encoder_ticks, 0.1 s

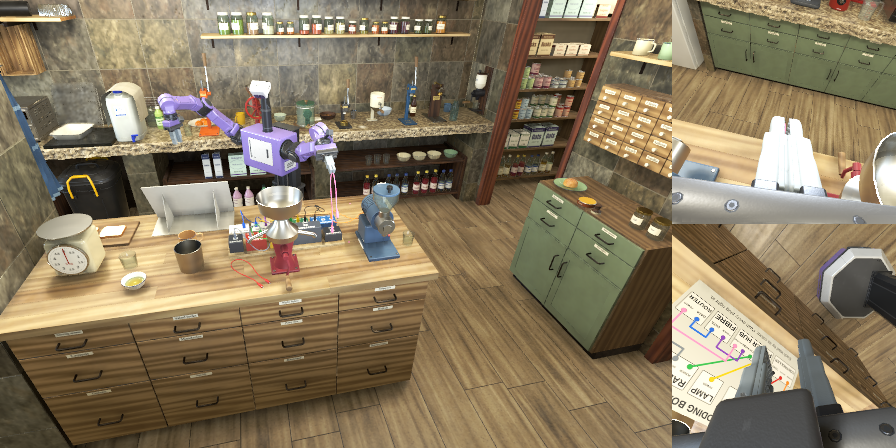R joints 145 22 46 59 97 129 -124, 546 -215 384, -1 6 -100, -98 -20 0, 27. L joints 156 65 45 47 48 76 3, 499 802 463, 52 70 -49, 79 -61 -3, 3. Torso joints 762. Base. Camera 1736 1658 1128, -70 -47 -53, -57 82 1
3696,2296,2569,2718,3155,3517,636,27,3828,2783,2561,2583,2597,2910,2077,3,762,0,0,2048

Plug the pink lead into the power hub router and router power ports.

3695,2297,2569,2717,3155,3517,635,27,3869,2730,2547,2632,2604,3041,2037,0,762,0,0,2048
